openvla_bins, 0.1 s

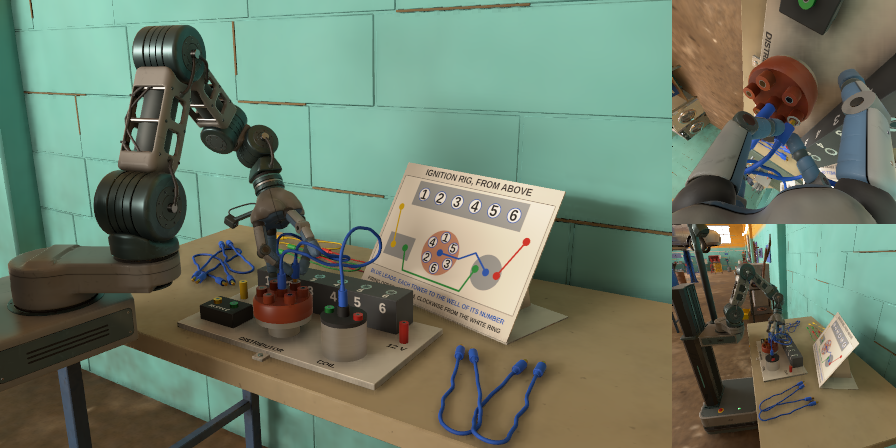R -81 83 1245, 30 91 -28, 84 -11 53, 9, tips 0 -12 155, 98 0 155, 0 16 157, -96 0 156. Base. Camera 529, -2 -96 -27

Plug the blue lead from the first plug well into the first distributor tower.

128 128 128 128 128 128 1 128 128 128 128 128 128 128 128 128 128 128 128 128 128 128
